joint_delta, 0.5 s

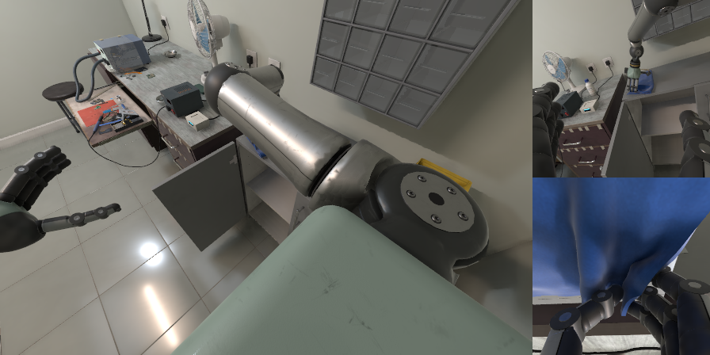R joints 96 -1 112 74 61 -12 106, 656 -511 831, 41 -3 -91, 1 100 -3, 1, tips 0 -6 144, 23 23 147, 0 12 148, -23 10 147. L joints 32 46 -20 117 -49 19 128, 528 50 1088, 22 -97 -8, -89 -16 -43, 126, tips 0 76 145, 23 -74 147, 0 -74 147, -23 -74 147. Torso joints 671. Camera 110 -53 1392, 45 -44 -78, -69 -72 0

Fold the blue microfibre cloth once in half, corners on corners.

R499495508528490459482499t500504499i500500501m500496499r500501500
